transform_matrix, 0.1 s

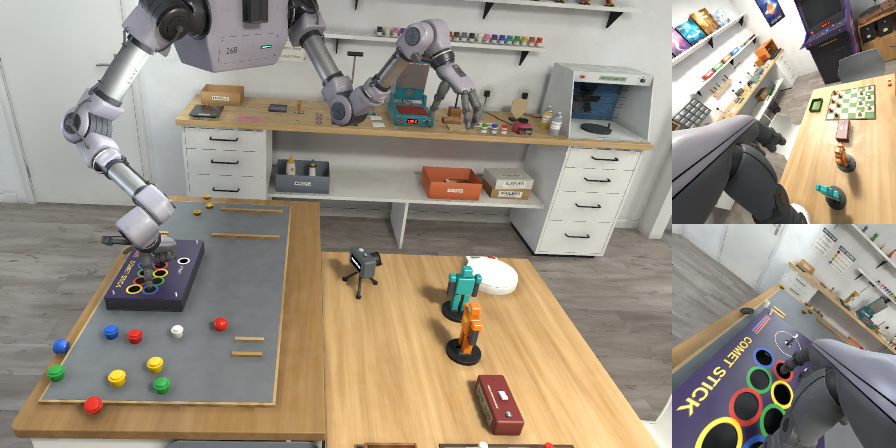R 146 -389 950, 1 0 -100, -64 77 -1, 61, tips 14 -6 124, 25 97 126, 5 44 65, -12 42 57, -28 40 52. L 589 256 1362, 0 0 -100, -100 0 0, 96, tips 15 12 123, 26 -105 124, 5 -106 125, -16 -106 122, -40 -102 103. Base. Camera 1173 -915 1723, -55 68 -48, 75 66 7
right matrix: -0.766 -0.643 0.014 0.146 -0.643 0.766 -0.003 -0.389 -0.009 -0.012 -1.000 0.950; gripper: 0.061; thumb: 0.014 -0.006 0.124; index: 0.025 0.097 0.126; middle: 0.005 0.044 0.065; ring: -0.012 0.042 0.057; little: -0.028 0.040 0.052
left matrix: 0.000 -1.000 0.000 0.589 -1.000 0.000 0.000 0.256 0.000 0.000 -1.000 1.362; gripper: 0.096; thumb: 0.015 0.012 0.123; index: 0.026 -0.105 0.124; middle: 0.005 -0.106 0.125; ring: -0.016 -0.106 0.122; little: -0.040 -0.102 0.103
base: 0.000 0.000 0.000

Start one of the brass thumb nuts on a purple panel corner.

right matrix: -0.765 -0.643 0.014 0.146 -0.643 0.765 -0.001 -0.389 -0.010 -0.009 -1.000 0.971; gripper: 0.064; thumb: 0.015 -0.007 0.124; index: 0.026 0.099 0.125; middle: 0.005 0.044 0.071; ring: -0.012 0.039 0.064; little: -0.028 0.039 0.057
